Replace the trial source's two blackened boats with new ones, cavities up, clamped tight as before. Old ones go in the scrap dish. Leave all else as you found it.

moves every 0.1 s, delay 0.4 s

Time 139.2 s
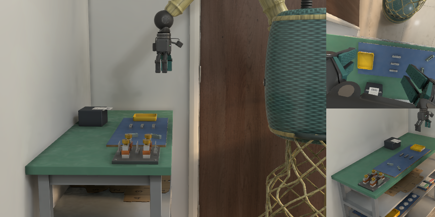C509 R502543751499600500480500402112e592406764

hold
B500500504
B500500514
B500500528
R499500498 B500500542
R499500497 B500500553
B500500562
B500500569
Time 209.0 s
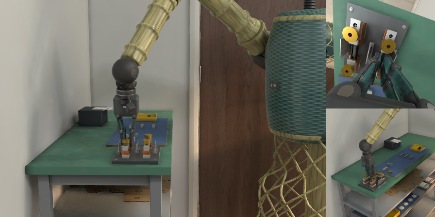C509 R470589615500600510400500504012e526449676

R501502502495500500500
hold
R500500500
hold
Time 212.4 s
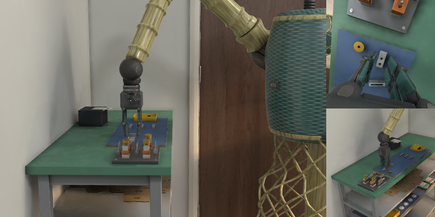C509 R472591657500600500400500504032e521437709

R500505501
hold
R501500500
R500500499500500500480
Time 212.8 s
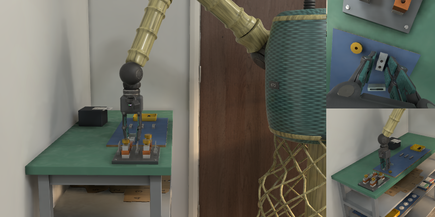C509 R472596657500600500400500504032e519440706

hold
hold
hold
R501498500
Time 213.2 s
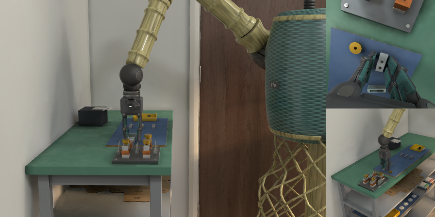C509 R472597657500600500400500504032e519440706

R501487499
R500474497e510486511
R500463488e513483510
R500459476e515483501
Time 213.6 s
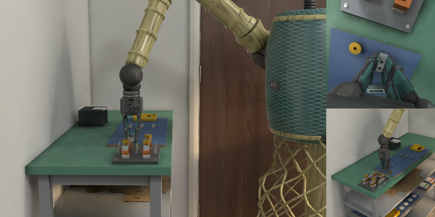C509 R472597657500600500400500504018e519440706

R499469461e511492486
R499483449e506503474
R499495447e502510468
R498499451e500512469
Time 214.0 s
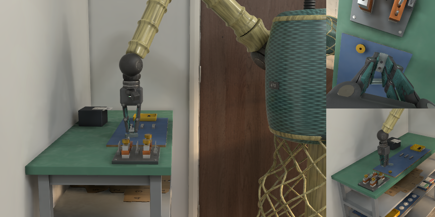C509 R472583652500600500400500504018e525433709

R499503463e498511476
R500507476e498510483
R500508488e498507491
R501509496e497506496
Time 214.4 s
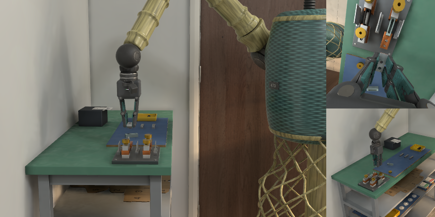C509 R471578631501600501400500504018e526436696

R500505500
hold
hold
hold
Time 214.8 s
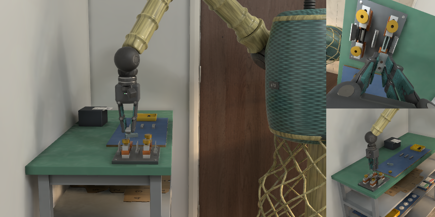C509 R471582624500600500400500504018e525440691

hold
R501502500
R501504500
R500505500
R500505500
R500505500
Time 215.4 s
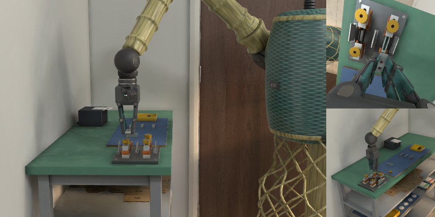C509 R471582624500600500400500504018e524440691

R501506500
R501505500
R500505500
R500505500
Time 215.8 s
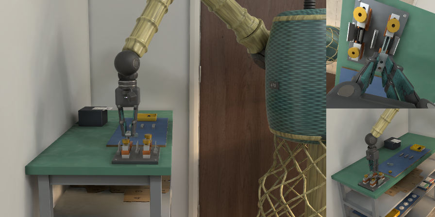C509 R471585624500600500400500504018e524442690

R500506500
R500505500
R500504500
R501502500
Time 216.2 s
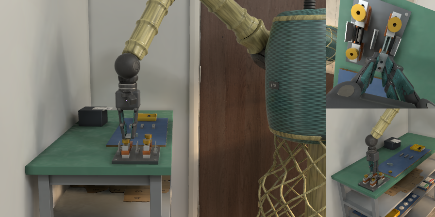C509 R471587624500600500400500504018e523443689

R501501500
R500501500
hold
hold
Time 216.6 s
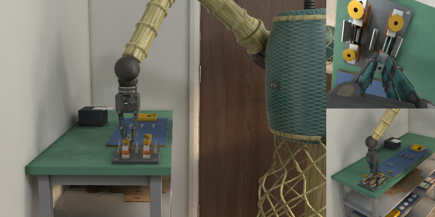C509 R471589624500600500400500504018e523444688

hold
hold
R500500500500500500510
R500500500500500500508
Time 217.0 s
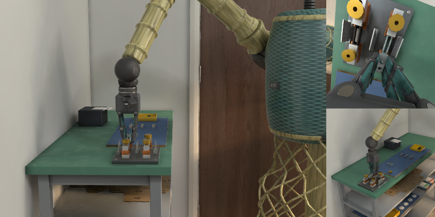C509 R471590624500600500400500504018e523444688

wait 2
R501493500
R501481500500499500500
R502473503500489500510e503486518
R506476509500470500500e495489533
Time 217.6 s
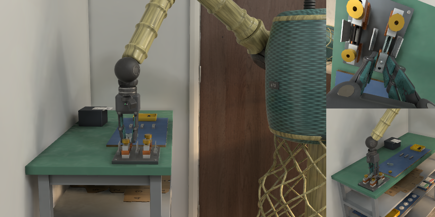C509 R471590624500600500400500504026e522444688

R509484515500455500500e489495541
R509493517500450500500e485501542
R510498516500449499500e482506541
R510500515500448499500e482510540
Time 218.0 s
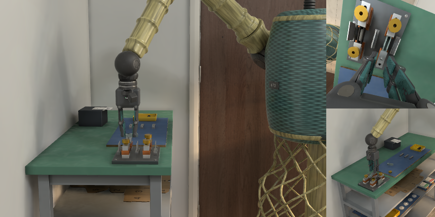C509 R471582625500600500400500491032e523439695

R510501516500448499500e483511540
R510501517500448500500e484513539
R510500517500448500500e486514538
R510500516500448499500e487515537
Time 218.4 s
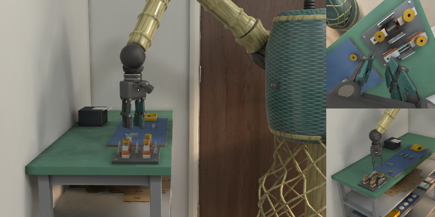C509 R476579632500600500433500426036e517441713

R510500516500448499500e488516536
R510500516500448499500e488517534
R510503516500449500500e489518532
R510506516500449500500e490519530
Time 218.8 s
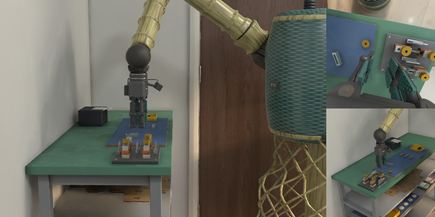C509 R480579639499600500504500400036e511447730

R509513514500452500500e490521524
R508522512500459499500e489522515
R506526509500471499500e490520507
R503522504500486500500e492514500
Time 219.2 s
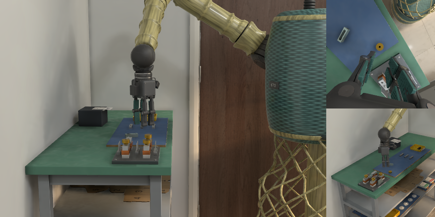C509 R484580646499600500573500431036e506454744

R501513501500496500500e495508497
R501506500e498503497
Re500501499
hold
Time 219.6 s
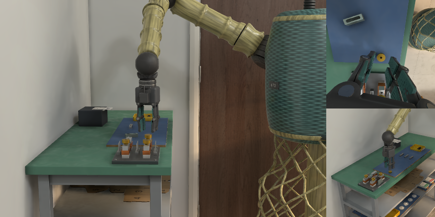C509 R487589651500600500597500477036e502462748

R500499499
R500502499
R500509500
R500513501
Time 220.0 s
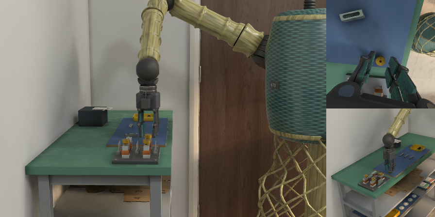C509 R487591651500600500598500479036e502463747

R501512500
R501508500500500500482
hold
hold
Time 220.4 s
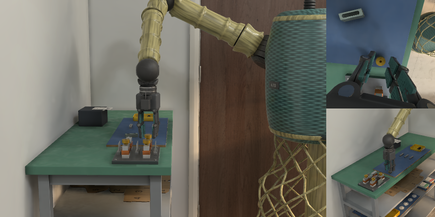C509 R487594651500600500598500478036e501464746

hold
R500494499500499500500e501499503
R500481498500497500500e504494507
R498469496500488500500e506490511
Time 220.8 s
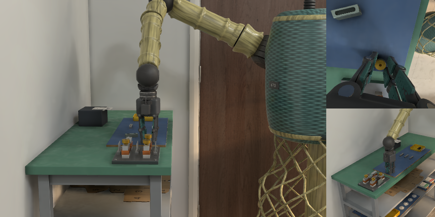C509 R487597651500600500598500478022e501465745

R495462491500472500500e504494511
R492466485500459500500e499503507
R491478483500452500500e495511502
R490488482500450500500e492516497
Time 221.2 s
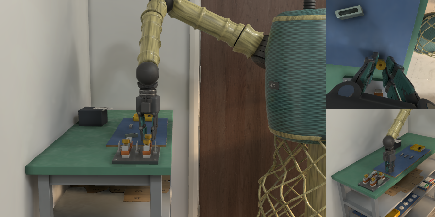C509 R487591651500600500598500483021e502463748

R491494482500449500500e491518495
R490497482500449500500e491518493
R491500483500449500500e491519492
R491500483499448500500e492518492
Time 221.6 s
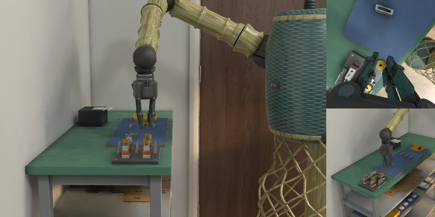C509 R484579645500600500590500543021e501466749

R491500482499448500500e492517491
R491500483500449500500e492518490
R490500482500449500500e493517489
R490500482499449500500e494516489
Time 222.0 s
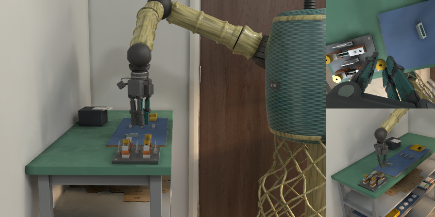C509 R479578637500600501536499593021e497474746

R491500482499449500500e495514489
R492501484499451500500e495515488
R492504485500455500500e495516488
R494508489500466500500e496513490
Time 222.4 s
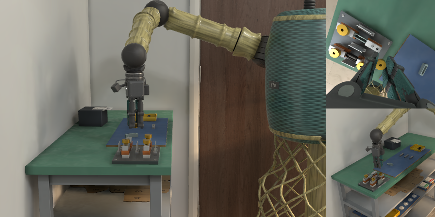C509 R475578630500600501462500592021e494482741

R497510494500482500500e497510494
R499509498
R500504500499499501500
hold
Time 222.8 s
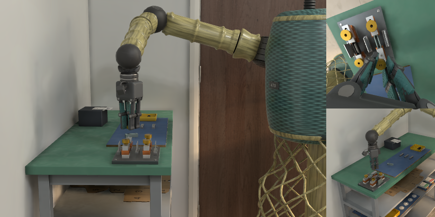C509 R471579623500600500412500547021e492488736

R501499500500500500500
hold
hold
R500502500
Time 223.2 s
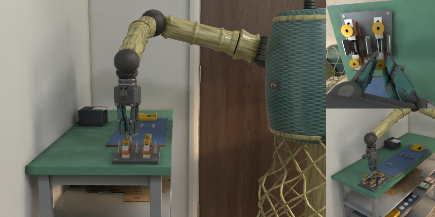C509 R471582622500600500408500538021e491489736

R500504500
R500505499
R500504499
R500503500
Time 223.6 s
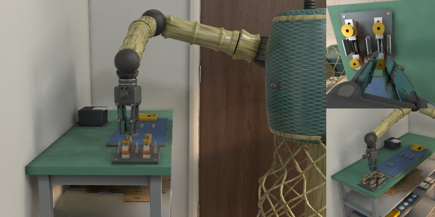C509 R471582622500600500408500538021e491490735

R501502500500504500500
R501502500500522500500e501497499
R501501500500542500500
R501501500500551500500e503489496
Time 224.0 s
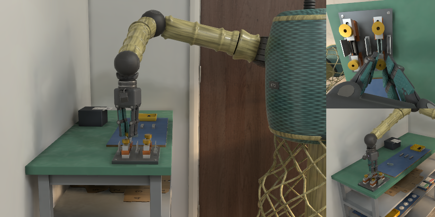C509 R470584622500600500408500538021e491490735

R501500500500553500500e502491495
R501500500501553500500
R501500500501554500500e504487493
R501500500501554500500
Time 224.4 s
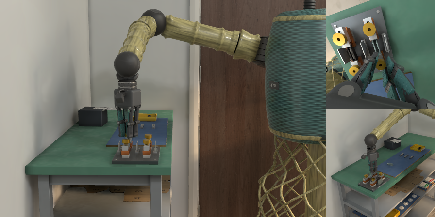C509 R471585622500600500431500572021e492487734

R501500500500553500500e504488493
R501500500501553500500
R501501500501553500500e505486491
R501500500501553500500
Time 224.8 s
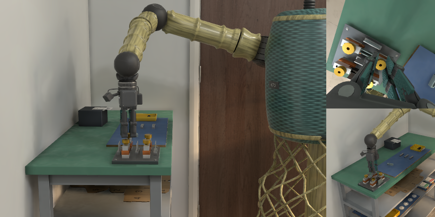C509 R471585622500600500503500600021e493482731

R501500500501553500500e506486490
R501500500501554500500
R501500500501555500500e508483487
R501500500501555500500
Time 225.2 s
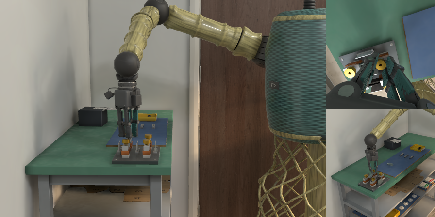C509 R471585622500600500573500568021e496475728

R501500500501555500500e510481484
R501500500501556500500
R501500500501557500500e513480481
R501500500501558500500
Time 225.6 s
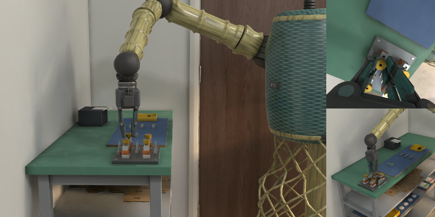C509 R471585622500600500600500494021e499468723

R500500500501548500500e513483482
R500500500501533501500
R500500500501523500500
R500500500501520500500e505494491
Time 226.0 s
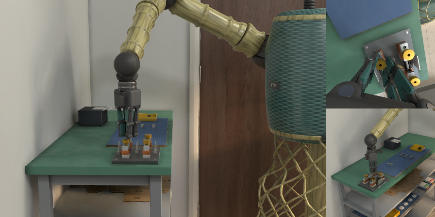C509 R471585622500600499563499422021e504459716

R500500500501519500500
R500500500500519501500
R501500500501529501500
R501500500501545500500e515485478
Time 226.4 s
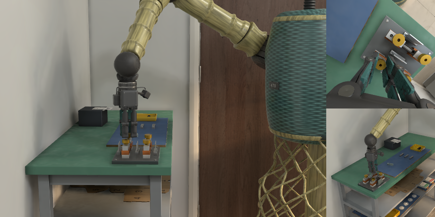C509 R471585622500600500519500402021e508455711

R501500500501555500500
R501500500501558500500e522484470
R500500500501549500500
R500500500501533500500
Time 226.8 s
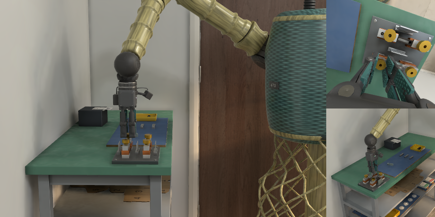C509 R471585622500600500480500402021e512450704

R500500500501522500500
R500500500501520500500e508495489
R500500500500520500500
R500500500500519500500
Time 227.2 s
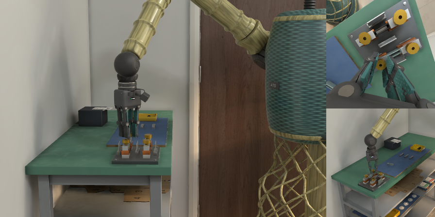C509 R471585622500600500418500443021e520445694

R501500500501529501500
R501499500501545500500e520493474
R501499500501555500500
R501498500501558501500e526494467
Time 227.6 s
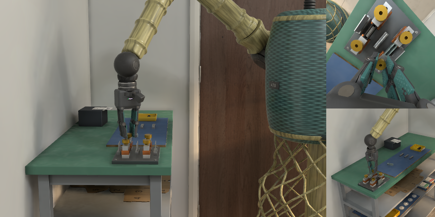C509 R470585622500600500405500470021e523443689

R500498500501543501500
R500498500501520500500
hold
hold
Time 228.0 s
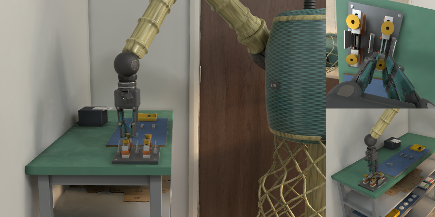C509 R470585622500600500407500536021e532440677

R500498500500500500512
hold
hold
hold
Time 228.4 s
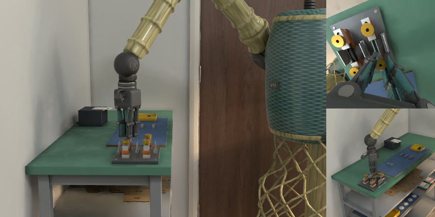C509 R470585622500600500421500561021e534440674

R501500500500494500500
R501501500500473500500
R500502500500452500500
R500502500499443500500e474507533
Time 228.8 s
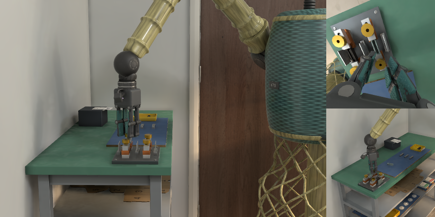C509 R470584622500600500421500561033e534440674

R500501500499442500500
R500500500500442500500e474510535
R501499500500442500500
R500500500500442499500
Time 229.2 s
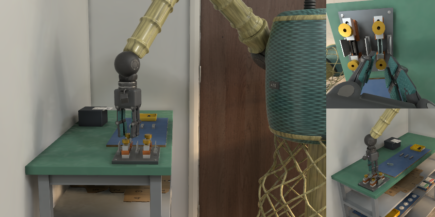C509 R471585622500600500401500517033e528441683

R500500500500442499500e475518532
R500500500499441499500
R500500500499441500500e478520530
R500500500500442500500
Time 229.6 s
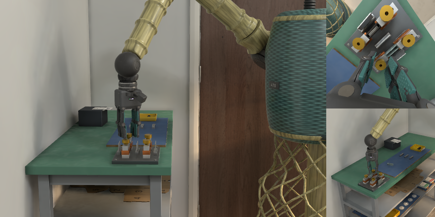C509 R471585622500600500423500436033e517446697

R501500499500442500500e481522525
R501500499500441500500
R500501501500442499500e484523522
R500500500500443499500
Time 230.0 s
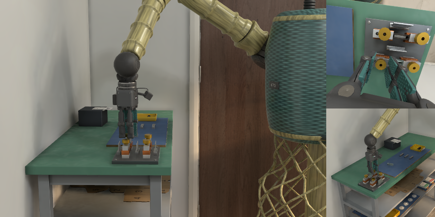C509 R471585622500600500500500400033e508454710

R500500499499444500500e487522519
R501500499499444500500
R501500501500444500500e489521515
R500500500500445500500
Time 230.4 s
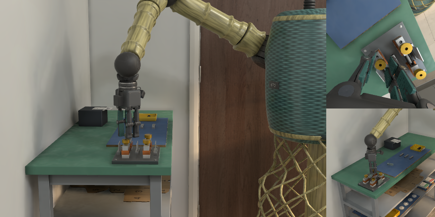C509 R470585622500600500576500435033e501464719

R500500500500447500500e492518511
R500500499500447500500
R501500500500447499500e493517510
R500500500500447499500
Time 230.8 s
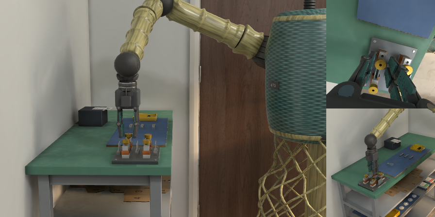C509 R471585622500600500599500513033e497472726

R500501500500447500500e494516508
R501500499499446500500
R501500500500446500500e495516508
R500500500500447500500
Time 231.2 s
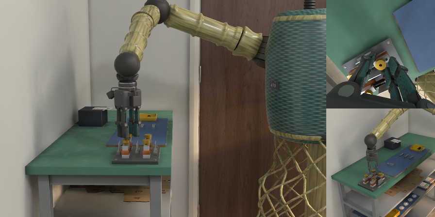C509 R471585622500600500561500579033e494479730

R500500500500447499500e496514506
R500499499500447499500
R500500500500447500500e497511505
R501500500499447500485
